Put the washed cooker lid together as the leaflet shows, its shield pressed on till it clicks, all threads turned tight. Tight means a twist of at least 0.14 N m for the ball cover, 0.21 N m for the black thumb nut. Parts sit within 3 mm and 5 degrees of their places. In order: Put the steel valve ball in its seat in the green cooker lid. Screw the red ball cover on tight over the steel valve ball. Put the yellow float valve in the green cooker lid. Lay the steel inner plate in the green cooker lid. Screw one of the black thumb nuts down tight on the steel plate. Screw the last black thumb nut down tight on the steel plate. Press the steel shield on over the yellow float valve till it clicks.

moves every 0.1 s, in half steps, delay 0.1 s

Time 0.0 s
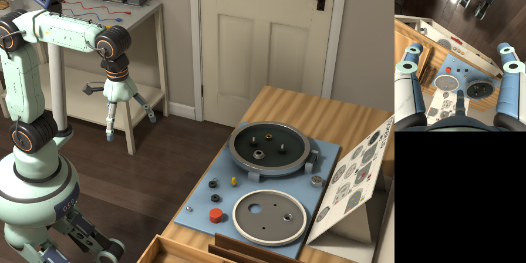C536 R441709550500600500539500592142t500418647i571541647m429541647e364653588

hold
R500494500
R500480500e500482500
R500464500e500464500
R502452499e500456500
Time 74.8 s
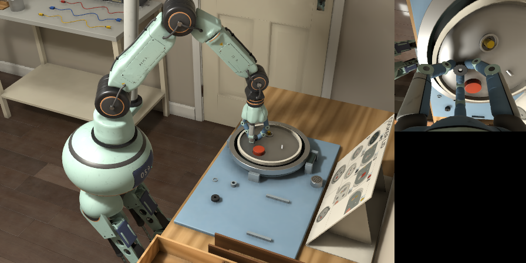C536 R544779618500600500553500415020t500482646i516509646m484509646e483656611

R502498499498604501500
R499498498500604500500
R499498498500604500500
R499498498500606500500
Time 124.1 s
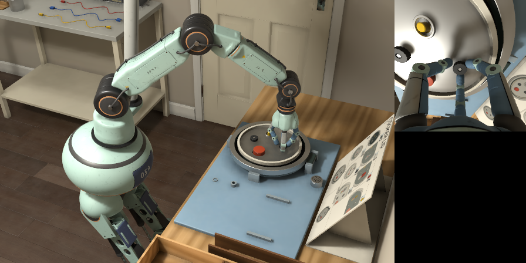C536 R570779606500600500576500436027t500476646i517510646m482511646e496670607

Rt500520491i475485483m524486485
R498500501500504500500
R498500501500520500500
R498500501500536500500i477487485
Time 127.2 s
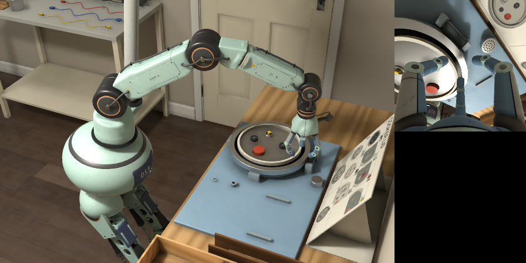C536 R586771582499600501468501405053t500465646i530517646m471518646e505687595

R538524446499556498500
R522524472499544498500
R508516489497526499500
hold
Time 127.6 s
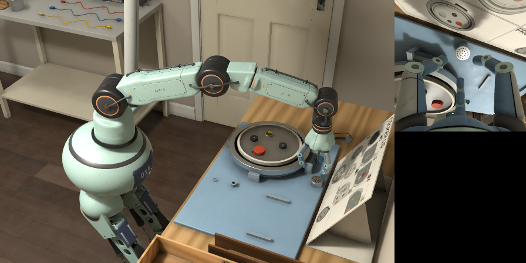C536 R593776571499600501435500424055t500464647i531518646m469518647e510700591

hold
hold
R505518497500502500500
R508538494500506500500
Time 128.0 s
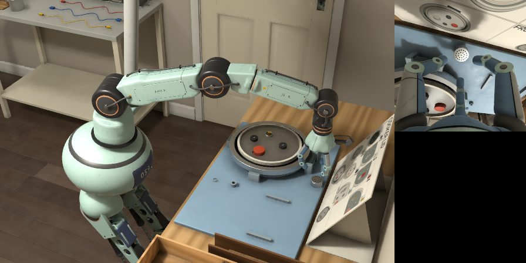C536 R593776571500600500434499425055t500464647i531518646m469518647e510701591

R506550495500510500500
R505550496500512500500
R501542497500510500500
R500528500499508498500t500505500i497498501m505497500
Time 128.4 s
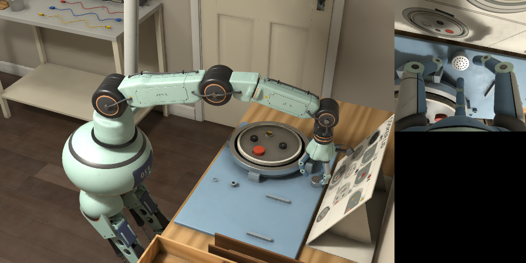C536 R594786570499600500428499430055t500464647i531518646m469518647e512709590

R500514500
Rt500505500i496498501
Rt500505500i495497500m505497500
Rt500505500i495497500m505497500
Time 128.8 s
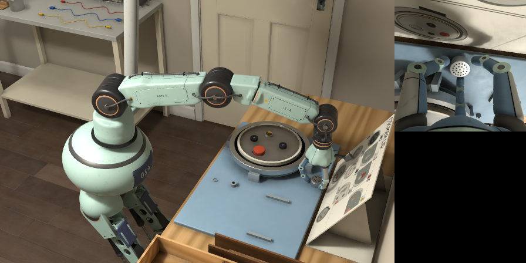C536 R594789570500600500427500432046t500469647i528516647m474515647e512708590

Rt500505500i495497500m505497500
Rt500505500i495497500m505497500
Rt500501500i495497500m501499500
Rt500506498i492495497m508495497
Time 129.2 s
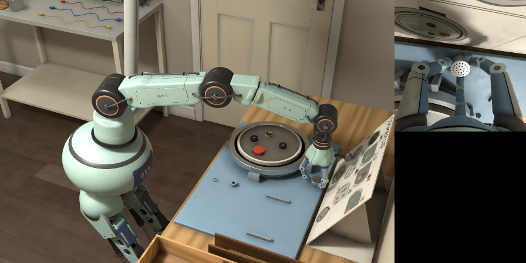C536 R594789570500600500427500432036t500474647i523513647m478513647e512708590

Rt500517492i478488488m522487488
Rt500527486i469482478m533482478
Rt500522490i475485485m527485484
hold
